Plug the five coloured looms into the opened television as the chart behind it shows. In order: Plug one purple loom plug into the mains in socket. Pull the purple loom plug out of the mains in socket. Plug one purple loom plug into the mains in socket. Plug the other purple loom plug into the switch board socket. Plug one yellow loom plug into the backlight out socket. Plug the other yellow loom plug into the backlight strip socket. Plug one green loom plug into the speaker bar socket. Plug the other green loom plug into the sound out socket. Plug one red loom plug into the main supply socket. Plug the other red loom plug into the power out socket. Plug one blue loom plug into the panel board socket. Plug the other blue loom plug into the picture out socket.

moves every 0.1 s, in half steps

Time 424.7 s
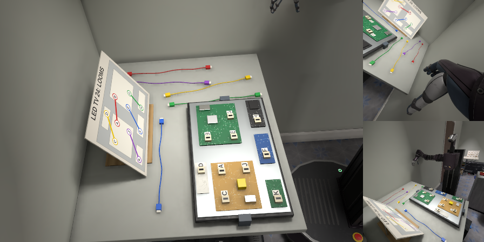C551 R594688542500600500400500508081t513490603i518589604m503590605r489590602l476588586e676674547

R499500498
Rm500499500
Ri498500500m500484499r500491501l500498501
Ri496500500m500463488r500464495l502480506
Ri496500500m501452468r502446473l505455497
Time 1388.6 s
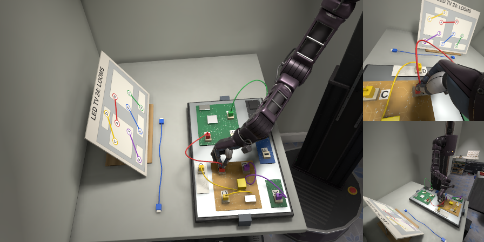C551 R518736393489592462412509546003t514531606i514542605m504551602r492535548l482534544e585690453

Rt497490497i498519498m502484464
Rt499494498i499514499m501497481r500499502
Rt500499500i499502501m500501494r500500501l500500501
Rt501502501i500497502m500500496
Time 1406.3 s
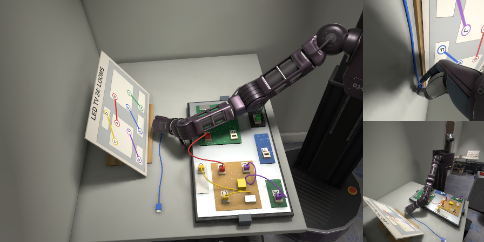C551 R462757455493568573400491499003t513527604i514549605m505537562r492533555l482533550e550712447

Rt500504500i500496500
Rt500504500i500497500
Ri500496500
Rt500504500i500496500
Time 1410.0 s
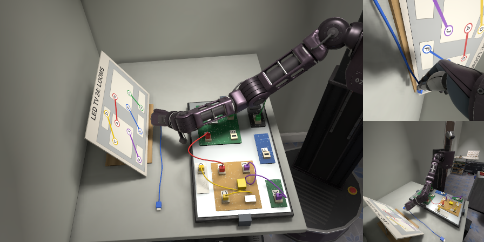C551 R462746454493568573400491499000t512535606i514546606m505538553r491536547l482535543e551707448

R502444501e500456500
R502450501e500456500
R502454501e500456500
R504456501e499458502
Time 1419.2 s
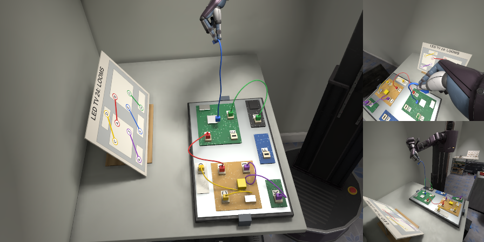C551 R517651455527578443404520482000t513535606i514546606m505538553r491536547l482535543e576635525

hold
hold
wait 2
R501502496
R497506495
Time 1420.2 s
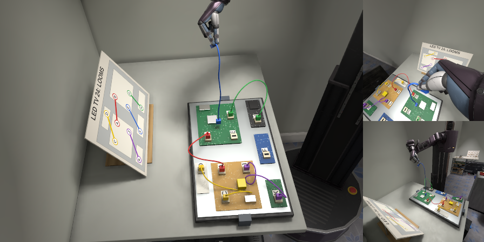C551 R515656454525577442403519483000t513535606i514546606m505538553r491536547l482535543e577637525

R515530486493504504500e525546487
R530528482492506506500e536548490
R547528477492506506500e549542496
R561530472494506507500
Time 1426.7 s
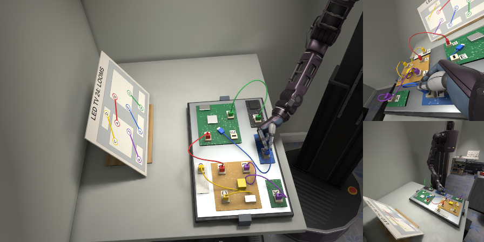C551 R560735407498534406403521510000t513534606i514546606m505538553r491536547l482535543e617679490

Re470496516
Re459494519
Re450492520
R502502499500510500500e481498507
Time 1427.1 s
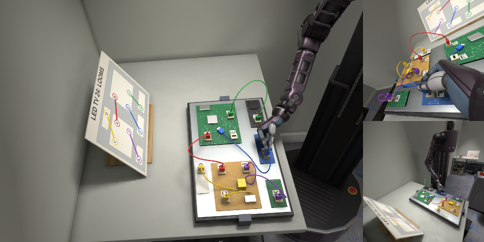C551 R560735407498534406403521510000t513534606i514546606m505538553r491536547l482535543e609678493

R506502500500520500500e517504491
R509502498500518500500
R505502497
R501504498
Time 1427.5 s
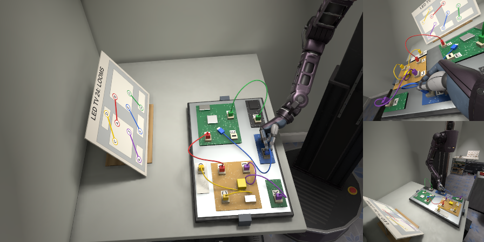C551 R561735407489534407404521519000t513534606i514546606m505538553r491536547l482535543e612678492

R499506498
R501506498
R502504499
hold
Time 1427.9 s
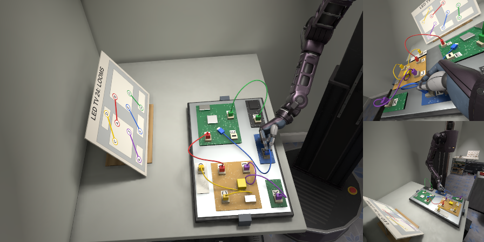C551 R560736407489534407404521519000t513534606i514546606m505538553r491536547l482535543e611679491

hold
hold
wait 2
R501502498509500498500e504500499
R501502498515496498500
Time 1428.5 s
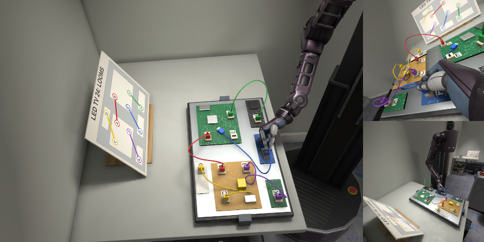C551 R560736407488536407404521520000t513534606i514546606m505538553r491536547l482535543e612679491

R501500498519494499500
R501500496518494501500
R501500496519494499500
R499500496521494500500
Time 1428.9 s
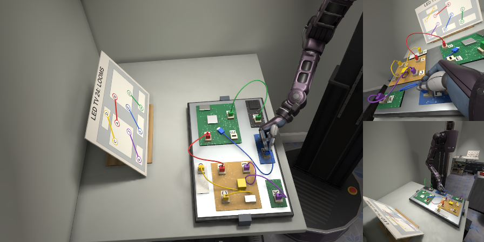C551 R560736407492547412403518519000t513534606i514546606m505538553r491536547l482535543e612678492

R501500498521494500500
R501500498523494499500
R502500499523492499500
R501500496523492501500
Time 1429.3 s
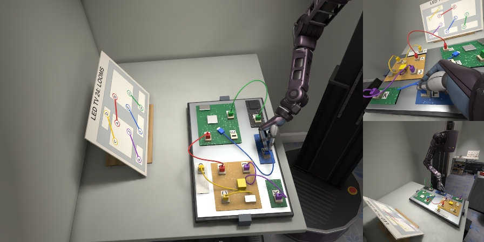C551 R560736407496560420403516517000t513534606i514546606m505538553r491536547l482535543e602676495

R501500496521494500500
R503502497521494498500
hold
R502504499506498500500
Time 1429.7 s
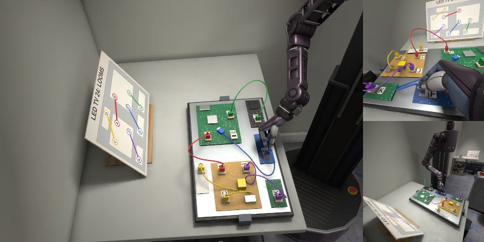C551 R560735407499569428402514515000t513534606i514546606m505538553r491536547l482535543e596675495

hold
hold
R502504499
hold
hold
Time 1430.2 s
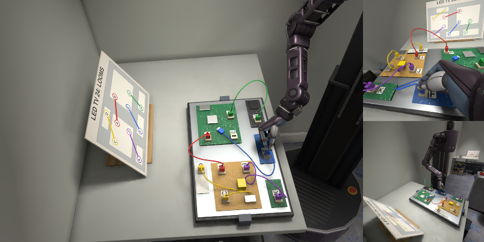C551 R560735407498570428402513515000t513534606i514546606m505538553r491536547l482535543e596675495

R502504499509498498500
R503502497517496499500
R501502496523494501500
R501502496523494499500
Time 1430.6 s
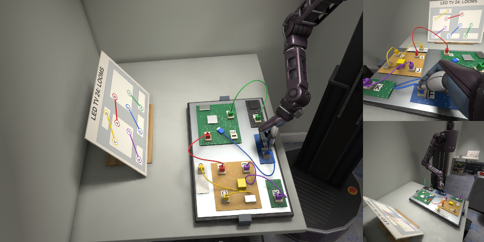C551 R560735407501578438402512514000t513534606i514546606m505538553r491536547l482535543e591675493

R501502496523494499500
R503504497523494501500
R503504497523494501500
R503504497523496499500
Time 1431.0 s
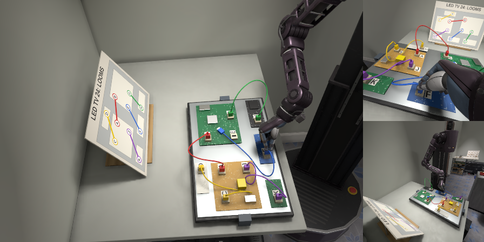C551 R560735407502586449401509512000t513534606i514546606m505538553r491536547l482535543e588675491

R501504496523496499500
R502504494521494498500
R503504497515496500500
hold
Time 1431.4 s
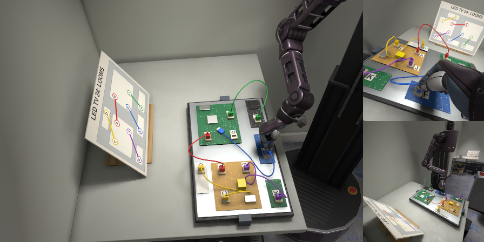C551 R560735407503591460401508510000t513534606i514546606m505538553r491536547l482535543e585676487

R502506499502500499500
hold
hold
R502508499
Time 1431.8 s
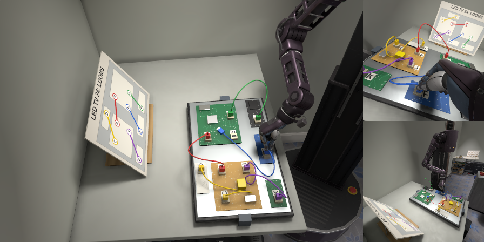C551 R560735407504592460401508510000t513534606i514546606m505538553r491536547l482535543e585676487

R502510499
hold
R502512499
hold
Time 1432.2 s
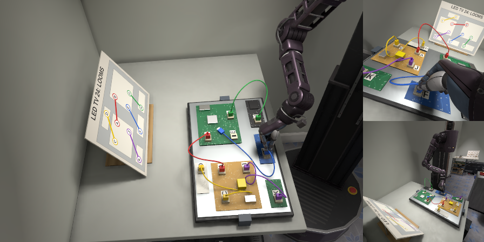C551 R560735407503591460401508510000t513534606i514546606m505538553r491536547l482535543e585676487

R502512499
R504512499
hold
hold
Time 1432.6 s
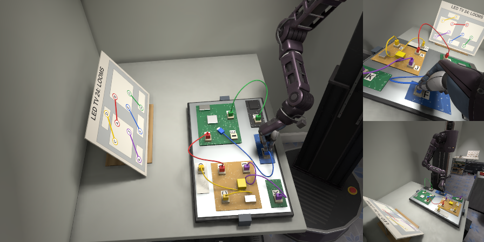C551 R560736406503591460401508510000t513535606i514546606m505538553r491536547l482535543e585676487

hold
hold
R504512501
R504514501
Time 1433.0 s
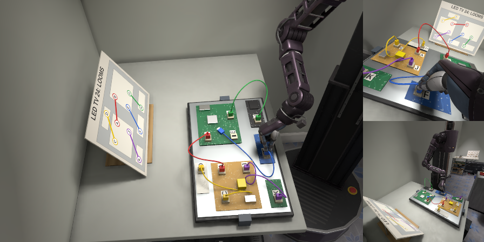C551 R560736406503591459401508510000t513534606i514546606m505538553r491536547l482535543e585676487

R506516502
R506516502
R506518502
hold
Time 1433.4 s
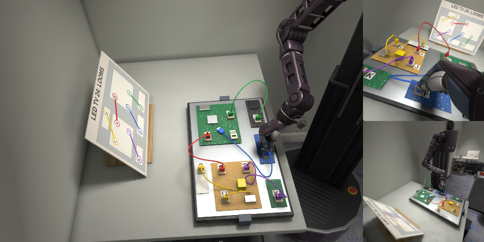C551 R560737407503591460401508510000t513534606i514546606m505538553r491536547l482535543e586676487

hold
hold
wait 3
R502510499
R502506499
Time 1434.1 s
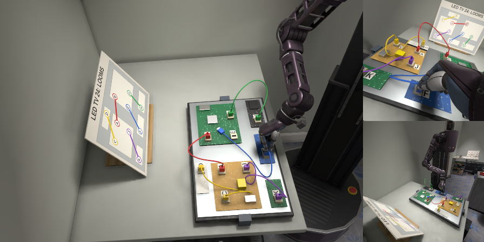C551 R560737407504591460401508510000t513534606i514546606m505538553r491536547l482535543e586676487

R500502500
R500498500
R500496500
hold
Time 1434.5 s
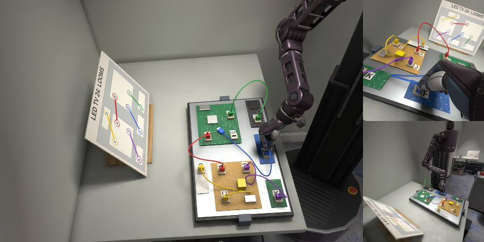C551 R560736407504592460401509510000t513534606i514546606m505538553r491536547l482535543e585676487

R501498498
Rt501518494i503482493r500501499
Rt501513496i502486495
hold
R501500498m500500501
Rr500500501l500500501
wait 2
Rt501512496i502488496m500500501r500499501
Rt501503498i501496498m500499504r500500501l501498502
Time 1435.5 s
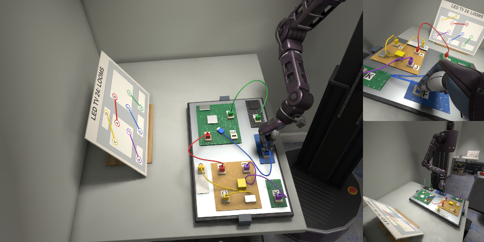C551 R560736407504592460401509510000t512533606i514545606m505538554r491536548l481535543e585676487

Rt500494498i499505499m500498506r500499503l501498505
Rt500492498i499509499m500500506r500498506l500499503
Rt501491499i499511499m500500505l500499502
Ri499508500m500501503l500500501
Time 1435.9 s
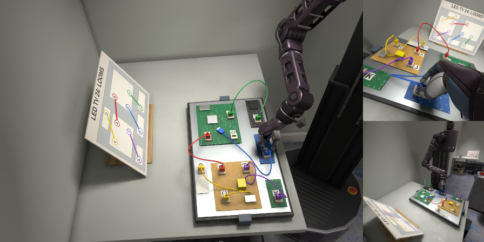C551 R560736407504592460401509510007t513525604i513553605m505537561r492534554l482533547e585676487

Rt500498500i499503500r500500502
Rm500500501l500500501
Ri500499500l500500501
Rr500500501l500500501
Rl501500501
hold
Rl501500501
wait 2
R500496500
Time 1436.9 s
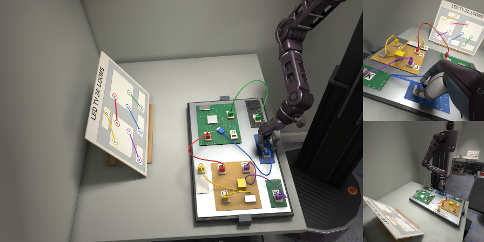C551 R560736407504592460401509510008t512525604i513554605m506537562r492534556l482533550e585675487

R501492502
R501484511
R501474517
R497458522501498502500
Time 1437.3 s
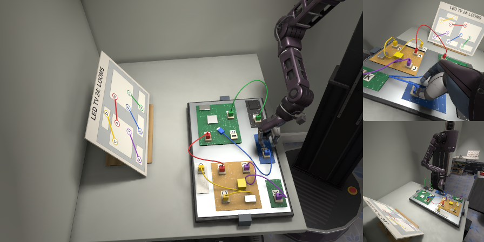C551 R560732409504592460401509510008t512525604i513554605m506537562r492534556l482533550e584674490

R492446525505496506500e491482531
R482438520514490510500e512496522
R469434512521486515500e527508508
R460440507527482521500e523512494
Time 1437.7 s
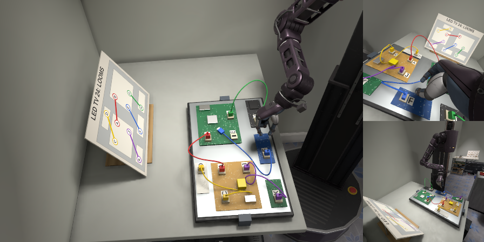C551 R556720414500595468400502504008t512525604i513554605m506537562r492534556l482533550e586673494

R455450505529482528500e510510486
R450466508533482531500e507510483
R450478512533486529500e510510482
R451490518536488526500e512512483
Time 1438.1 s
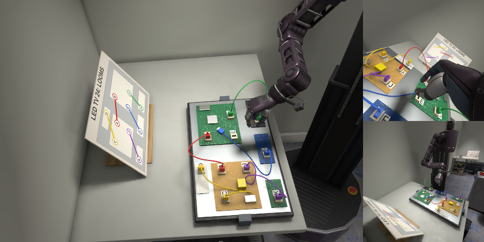C551 R545712416484598488402483490008t512525604i513554605m506537562r492534556l482533550e588675491

R454498522539488522500e514512481
R458500523542488515500e516514476
R462502522542490506500e524518468
R467502519542488498500e532524455
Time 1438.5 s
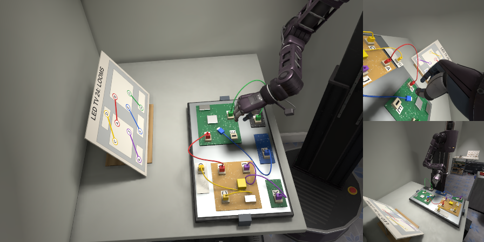C551 R535712422473595514406477476008t512525604i513554605m506537562r492534556l482533550e591678486

R472502517544486492500e536524448
R478508516543484490500e528520450
R481516515542482492500e515512458
R481528513540480498500e511508470
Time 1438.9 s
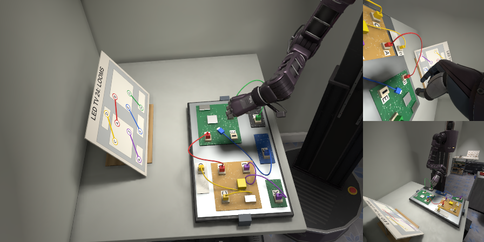C551 R530714427475587542409494459008t512525604i513554605m506537562r492534556l482533550e597682475

R482538511539478503500e505504483
R487554509534476510500
R488564507531476516500
R489572507524480516500
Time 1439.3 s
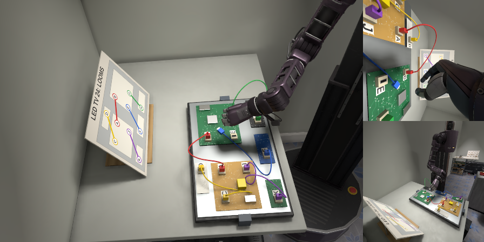C551 R526724429463574556416499446008t512525604i513554605m506537562r492534556l482533550e597682475

R494568505517486513500
R498552501508492509500
R501534498
R502516499
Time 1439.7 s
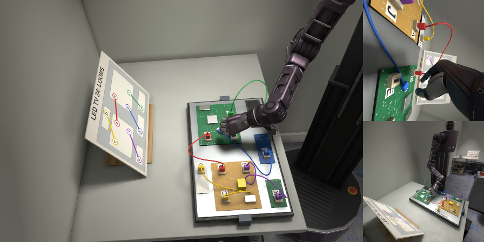C551 R525735430455567559420498440008t512525604i513554605m506537562r492534556l482533550e596682473

R502504499500500500500
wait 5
R502500501
hold
hold
R500498500
hold
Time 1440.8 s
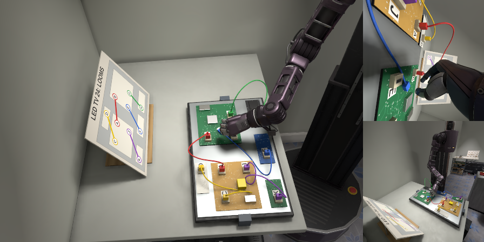C551 R525735431455567559420498440008t512525604i513554605m506537562r492534556l482533550e596682473

hold
R505508497
R508516494501498502500
R511528493501498504500
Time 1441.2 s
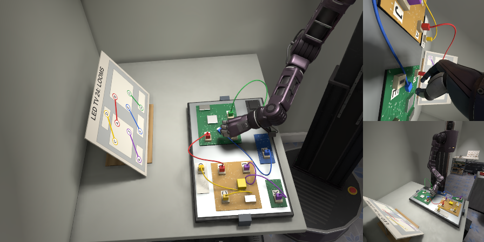C551 R525738430453566559420498440008t512525604i513554605m506537562r492534556l482533550e596682473

R508538494501498504500
R502536499
R498528506
R496518505
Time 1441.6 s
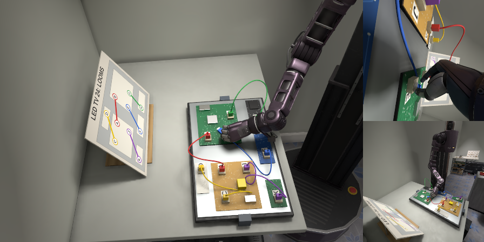C551 R526745430452565559421497439008t512525604i513554605m506537562r492534556l482533550e596683470

R497510503
R499502502
R502500501502500501500
hold
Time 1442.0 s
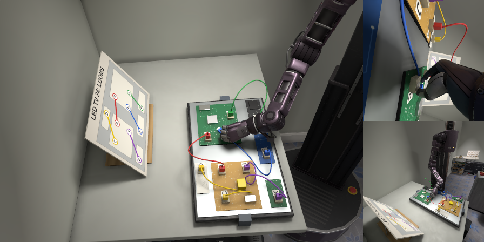C551 R525745431452565559421497439008t512525604i513554605m506537562r492534556l482533550e595683469

hold
hold
Rt500504500i500495500
hold
Rt500504500
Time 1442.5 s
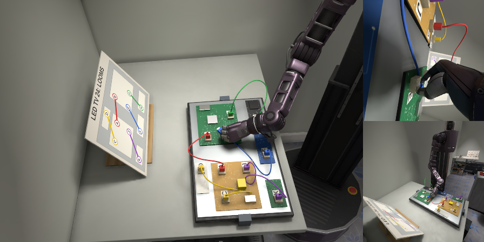C551 R525745431452565559421497439003t512528604i513550605m506537562r492534556l482533550e595683469

Rt500504500i501495500
Rt500504500i500495500
Rt500504500
Rt501504500i501495499
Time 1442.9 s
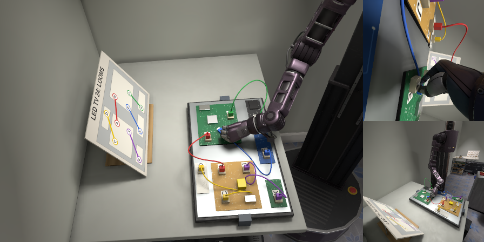C551 R525745431452565559421497439000t512531604i514546606m506537562r492534556l482533550e595683469

Rt501504500i501495499
Rt500505500i501495499
Rt500501500
Ri501494498
